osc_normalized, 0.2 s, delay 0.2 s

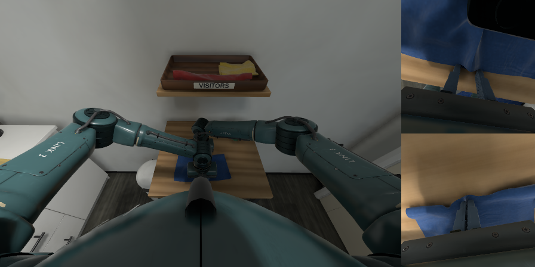R 469 -1 14, -4 0 -100, 3 -100 0, 2. L 347 -6 14, -6 0 -100, 1 -100 0, 31. Base. Head 0 48. Camera 108 0 596, 67 0 -74, 0 -100 0

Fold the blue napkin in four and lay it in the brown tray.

[0.000, 0.000, 0.000, 0.000, 0.000, 0.000, 0.95, 0.000, 0.000, 0.000, 0.001, -0.003, -0.001, 0.52, 0.000, 0.000, 0.000, 0.000, 0.000]
